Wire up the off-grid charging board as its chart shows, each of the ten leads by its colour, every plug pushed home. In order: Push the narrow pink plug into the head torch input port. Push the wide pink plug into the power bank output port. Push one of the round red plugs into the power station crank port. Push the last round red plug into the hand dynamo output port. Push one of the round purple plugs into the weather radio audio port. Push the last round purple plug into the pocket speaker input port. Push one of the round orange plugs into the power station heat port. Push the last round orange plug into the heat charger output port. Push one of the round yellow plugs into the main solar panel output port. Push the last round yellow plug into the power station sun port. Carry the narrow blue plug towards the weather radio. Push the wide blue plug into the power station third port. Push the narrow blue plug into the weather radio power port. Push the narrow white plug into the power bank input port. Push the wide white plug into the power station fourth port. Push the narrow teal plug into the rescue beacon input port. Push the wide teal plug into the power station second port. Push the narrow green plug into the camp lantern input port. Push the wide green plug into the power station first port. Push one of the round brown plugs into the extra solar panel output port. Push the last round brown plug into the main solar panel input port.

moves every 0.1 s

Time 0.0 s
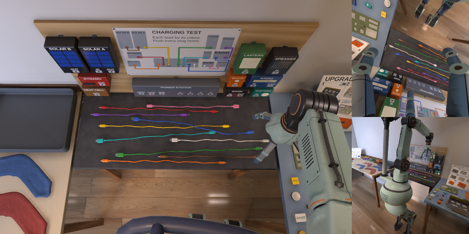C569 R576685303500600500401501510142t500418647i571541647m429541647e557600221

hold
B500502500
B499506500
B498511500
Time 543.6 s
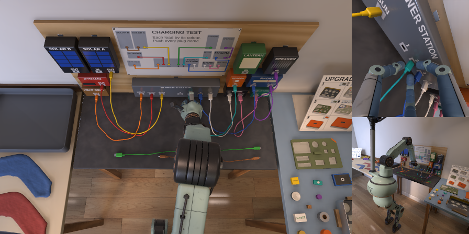C569 R520754368500559581587460529028t500478647i520511646m481511646e513640277

R504509501
R502507500
R501505500
R500503500
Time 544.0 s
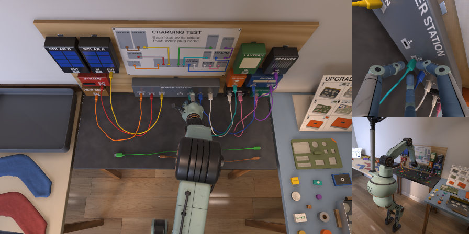C569 R521757368500559581587460529028t500478647i519511646m481511646e514642278

hold
hold
Rt500506500i495497500m505497500
Ri496498500m504498500
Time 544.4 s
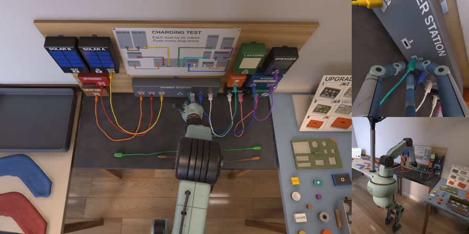C569 R521757368500559581587460529023t500481647i517510646m483510647e514643278

Rt500504499i495497498m506497498
Rt500504500i497498500m504498500
Rt500504500i497498500m504498500
Ri498499501
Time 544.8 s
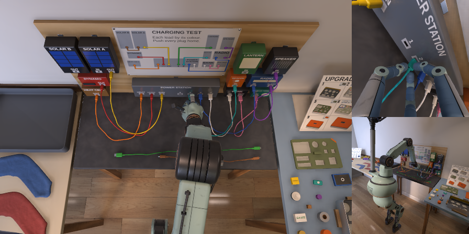C569 R521757368500559581587460529013t500486647i513508646m488507646e514643278

Rt500499500i497498500m504498500
Ri496498500
Rt500503499i497499499m503498499
Rt500505498i497498498m504498497
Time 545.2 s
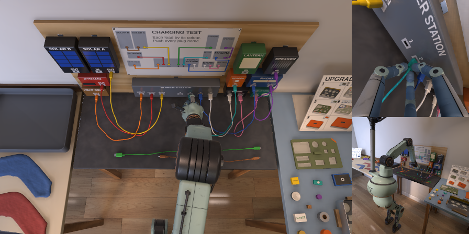C569 R521757368500559581587460529009t500486646i510506646m490506646e514643278

hold
Rt500504499i498499499
Rt500505499i497498499m504497498
Rt500505498i496498497m505497497
Rt500506498i495497497m506496497
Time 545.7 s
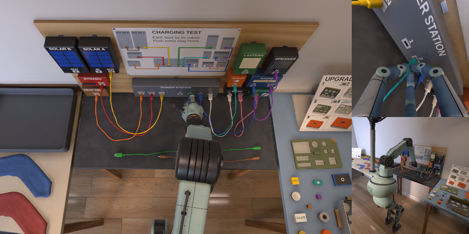C569 R521757368500559581587460529006t500488646i509505645m490506645e514643278

Rt500507497i494496497m508495496
Rt500505498i496498498m506496497
R500500503i497498499
R500500505i496498498
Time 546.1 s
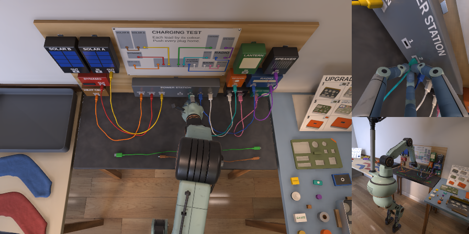C569 R521757368500559581587460529005t500489646i508505645m491506646e514643278

R499500506i497498498
R498499507
R498499508
R498499508
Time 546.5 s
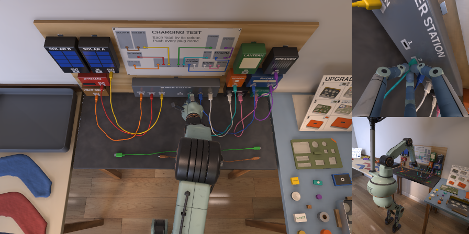C569 R520757368500559581587461529005t500489646i507504644m490505646e513643278

R498499508
hold
R499499508
hold
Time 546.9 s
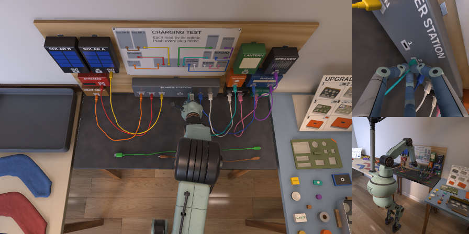C569 R520757369500560580587461529005t500488646i507504644m489505646e513643278

hold
R499500506t500504498i499500500m506498498
R499500505t500498499i505503501m500502499
R499500504t500491500i511506503m494505501
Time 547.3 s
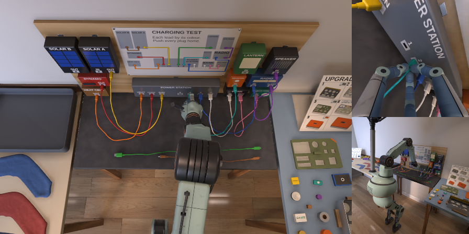C569 R520757369500559580587460529008t500487646i509505644m488505645e513642278

Rt500489501i512507503m492506501
R499500501t500489502i509505502m491507502
Rt500495501m493506501
R500499496t500499500m498502500
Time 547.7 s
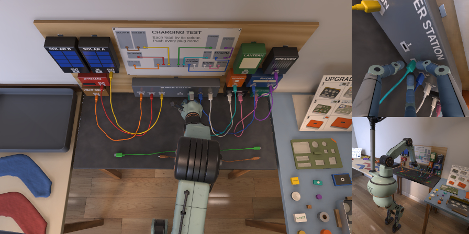C569 R520757369500559581587460529031t500476647i519511647m479512647e513643279

R500498494500501500500
R500495492500504500500m501499500
R499492490500507500500m501499500
R500489488500509500500
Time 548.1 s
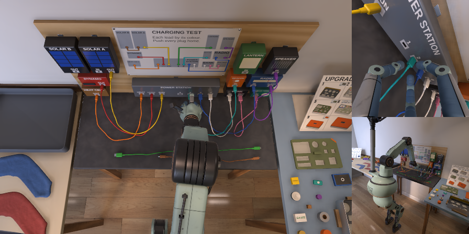C569 R520754365506559581589460523030t500477647i520512647m480512647e511640277

R502490486500511500500t500501500m501499500
R508492484500513500500
R515494482500515499500t500502499i499499499m501499499
R523496479500516499500t500501500i499499500m501500500
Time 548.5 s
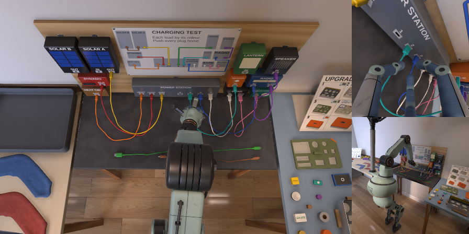C569 R525750358522558578592460504028t500478646i519511646m481511646e508635274

R528499476500518500500t500501500i499499500m501499500
R531500475500519500500t500504499i495497498m505497498
R532501475500520500500t500501500i499500500m501500500
R531503476500519499500t500499500m499500500
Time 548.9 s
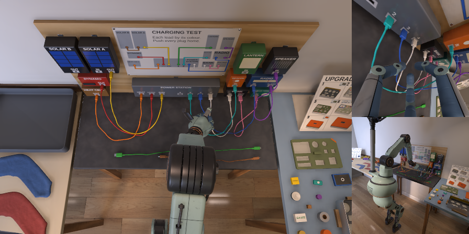C569 R539750346542558569589461479023t500480646i517510646m483510646e509633272

R531505476499519499500i502501501m498501501
R532506476499519500500
R532506476500519500500
R532507476500520500500
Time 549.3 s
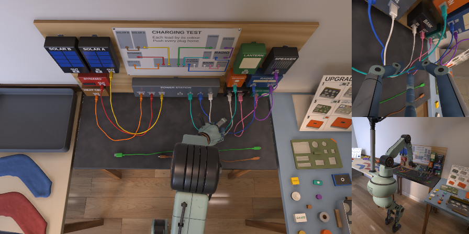C569 R553753335560559555580460455026t500478646i518510646m482510646e511634272

R531507476500519499500
R531508476500519499500
R531509477500519500500
R531510478500519500500
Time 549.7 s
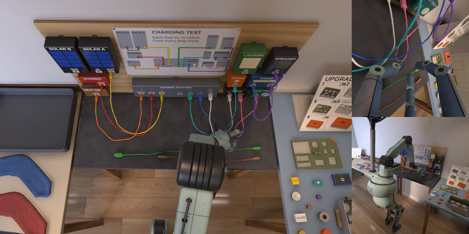C569 R566756326572559538566460437026t500478646i518510646m482510646e514637274

R530511478500519500500
R527512480499518500500
R522511484499515500500
R517510490500512499500
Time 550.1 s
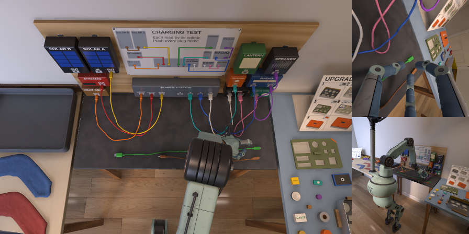C569 R577761316579559518548460422026t500478646i518510646m482510646e519642277

R512509495500509499500
R508510498500508500500
R506510500500508500500
R506509500500507500500
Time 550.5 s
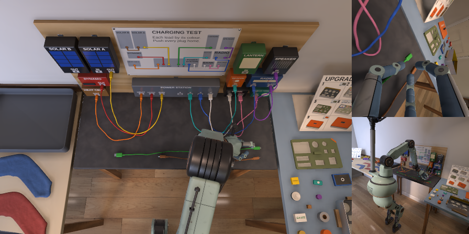C569 R582766315581558507536460416026t500478646i518510646m482510646e521647280

R504507501500505500500
R503505501500503500500
R502503500500502500500
hold
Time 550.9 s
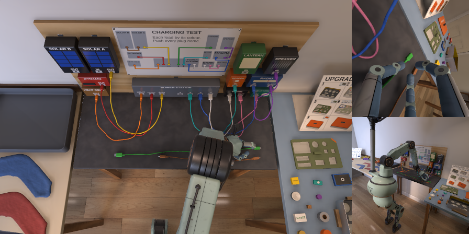C569 R583767315581558503532460414026t500478646i518510646m482510646e522650281

hold
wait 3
R514501502500497500500
R527503504500495500500
R527506504500495500500
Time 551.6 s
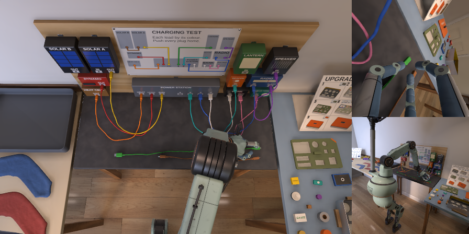C569 R589768315581558506535460415026t500478646i518510646m482510646e526651281

R519507503500496500500
R511508502500497500500
R504509501
R502509500
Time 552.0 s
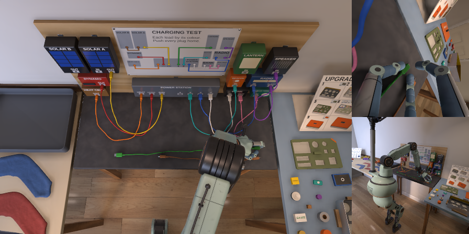C569 R595772316581559509538460417026t500478646i518510646m482510646e530654281

R501508500t500506500i495498500m505497500
R501505500t500504500i498499500m502499500
R500503500t500504499i494497498m506497498
R500503500t500505498i491495496m508495496
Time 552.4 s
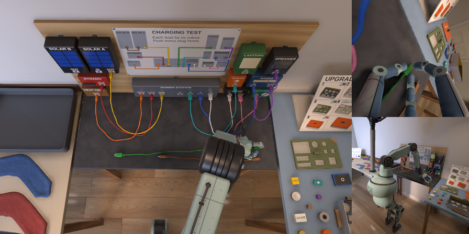C569 R595774317581558509539460417019t500483646i516509646m485509646e530656282

R500503500
hold
R500502499t500503499m505494497
hold
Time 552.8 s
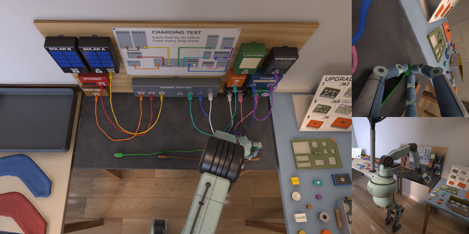C569 R595774317581558509539460417009t500486645i507504643m489509645e530657282

hold
hold
R499494498
R498487496
R494487493500501500500i501500501m503494499
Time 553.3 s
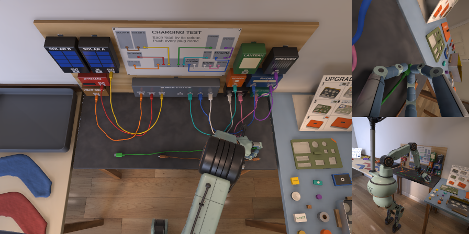C569 R595771316581558509539460417009t500485645i507504643m489509645e530654281

R490492489500502500500t500501500i503502502m500496500
R489496487500502500500m499496500
R489497486m500496499
R488497486500502500500
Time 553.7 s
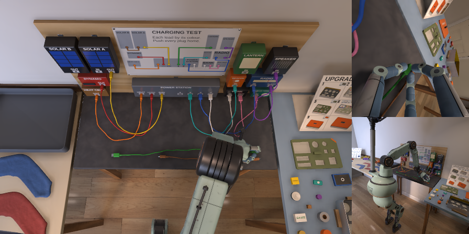C569 R590769311581559508537460416012t500484646i510506644m487508646e527650280

R488497486t500503499m503497498
R489498488
R491498490500501500500
R495499493
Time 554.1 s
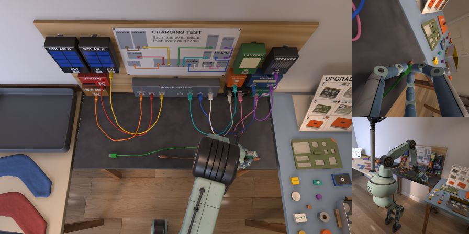C569 R585768305581558507536460415012t500484646i510506644m487508646e525648279

R498500497
R499500499500501500500
R499500499
hold
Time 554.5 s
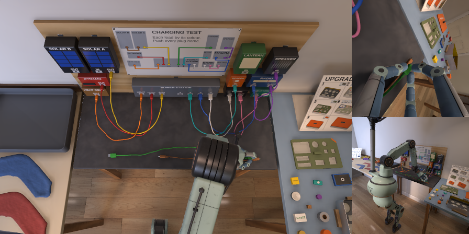C569 R585768304581559506535460415012t500484646i510506644m487508646e524647279

hold
hold
R508501500499498500500t500503499i499499500
R516501499499497500500
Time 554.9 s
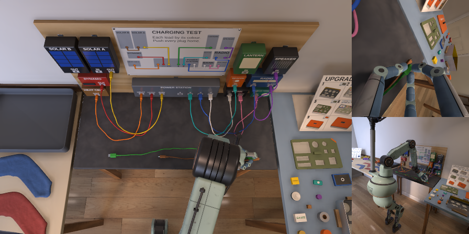C569 R587768304581558507536460416012t500484646i510506645m487508646e525647279

R516503498500498500500
R511504499
R507505500500499500500
R505505500
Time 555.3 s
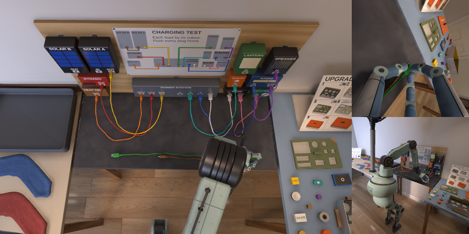C569 R591770304581559508537460417011t500485646i509505644m487508646e529649278

R503504500
Rm502497499
R500501501t500501500m501499500
Rt500499500i501501500m499501500
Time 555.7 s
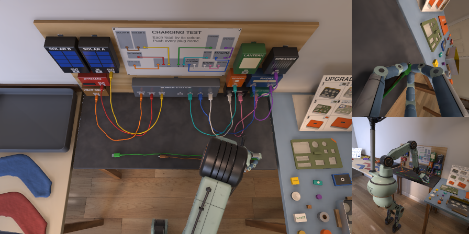C569 R592771304581559508538460417012t500484646i509505644m487508646e530650279

R500500500t500497500i503502500m497502500
Rt500496500i504502500
Rm497501500
Ri505502501
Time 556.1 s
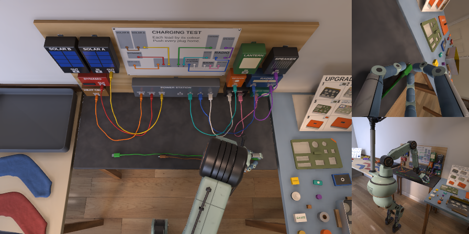C569 R592771304581559508538460417019t500480646i512507644m484510646e530650279

Rt500499500i505503502
Rm499500500
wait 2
Ri501501500
hold
R500499500
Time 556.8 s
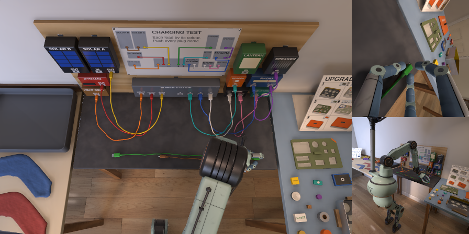C569 R592771304581559508538460417024t500480646i517510646m483510646e530650279

R499499500
R496500500
R492500500
R490500499
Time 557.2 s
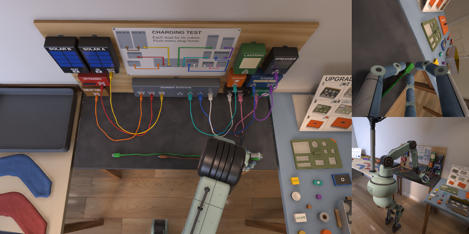C569 R589770304581558508538460417024t500480646i518510646m483510646e528650279

R491501499
R495503500t500503499i496498499m504498499
R498505500t500502500i498499500m502499500
R500505500t500503499i497498499m503498499
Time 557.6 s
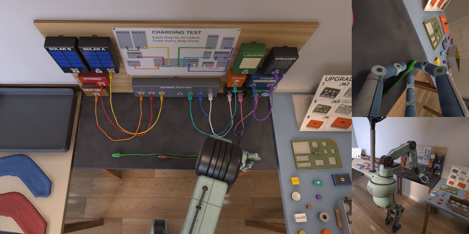C569 R588772304581559508538460417020t500482646i516509646m485509646e527650280

R500503500t500499501i501500501m499500501
R500501500t500502499i497498499m503498499
Rt500499501i501501501m499501501
Rt500500501i500500501
Rt500499501m499501501
hold
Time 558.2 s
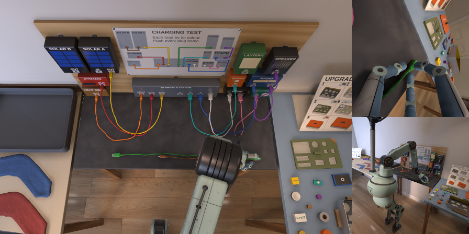C569 R588772304581559508538460417020t500482647i515509647m484509647e527651280

R502501501500503500500
R503501501500505500500t500506500i495497500m505497500
R502501501500504500500
R500502500t500506500i495497500m505497500
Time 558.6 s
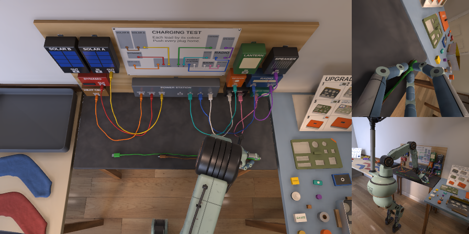C569 R588773304581558504533460415011t500487647i512507647m488507647e527652281

Rt500506499i494497499m505497499
R500502500t500502499i497498498m502499499
Rt500504497i492495495m506496496
Rt500505497i490494494m507496496
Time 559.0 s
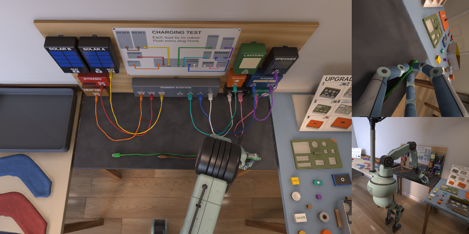C569 R588773304581558504533460415008t500489646i512507647m490506646e527653281

hold
Ri491495495
R500502500
hold
R501499500
R501495500
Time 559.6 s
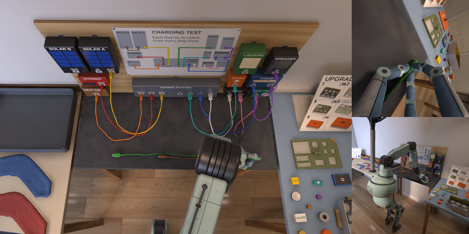C569 R588773304581558504533460415007t500489646i512507647m491505646e527652281

R500492500
R500491500t500505498m506497497
R500490500i493496496m506496496
R500491500
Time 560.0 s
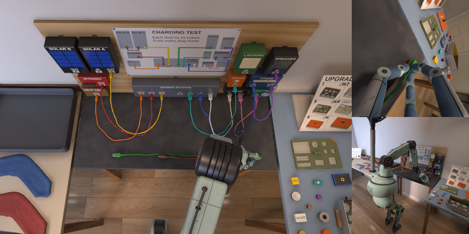C569 R588769304581558504533460415005t500489646i509506646m491505646e527649279

R500494500
hold
hold
hold
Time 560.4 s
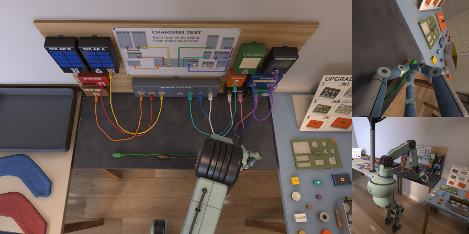C569 R588768304581558504533460415005t500489646i509505646m491505646e527648278

R500490500
R499480501500499500500
R495478504500494500500
R491482508500489500500
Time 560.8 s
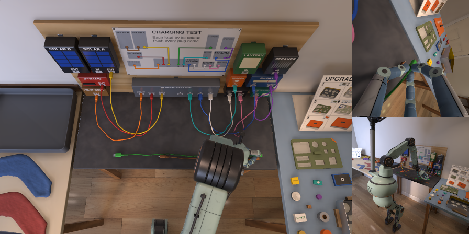C569 R587760305581559509539460417005t500489646i509505646m491505646e525642275

R488482512500486500500
R487482514500483500500
R486481514500482500500
R486481514500482500500
